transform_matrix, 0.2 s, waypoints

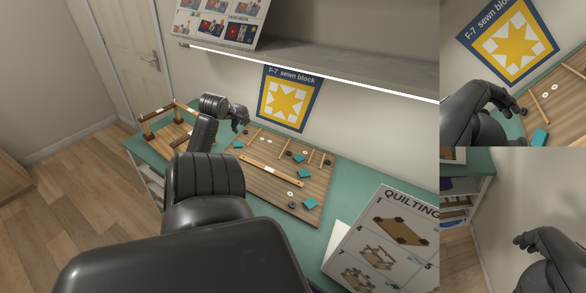R 277 -377 204, -25 4 -97, 95 -16 -26, 96, tips 15 -12 123, 21 106 124, 4 106 125, -13 107 122, -28 104 102. L 196 635 175, 17 17 -97, -72 -65 -24, 34, tips 15 -22 124, 24 -71 125, 7 -71 126, -10 -40 66, -22 -39 60. Base. Head 79 44. Camera 6 81 621, 14 71 -69, 98 -19 0
right matrix: 0.168 0.953 -0.253 0.277 0.986 -0.162 0.044 -0.377 0.001 -0.257 -0.967 0.204; gripper: 0.096; thumb: 0.015 -0.012 0.123; index: 0.021 0.106 0.124; middle: 0.004 0.106 0.125; ring: -0.013 0.107 0.122; little: -0.028 0.104 0.102
left matrix: 0.668 -0.724 0.170 0.196 -0.744 -0.646 0.171 0.635 -0.014 -0.241 -0.970 0.175; gripper: 0.034; thumb: 0.015 -0.022 0.124; index: 0.024 -0.071 0.125; middle: 0.007 -0.071 0.126; ring: -0.010 -0.040 0.066; little: -0.022 -0.039 0.060
base: 0.000 0.000 0.000
head: 1.379 0.764

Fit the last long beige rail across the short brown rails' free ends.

left matrix: 0.680 -0.720 0.137 0.235 -0.733 -0.665 0.145 0.592 -0.013 -0.199 -0.980 0.159; middle: 0.007 -0.072 0.126; little: -0.021 -0.039 0.060
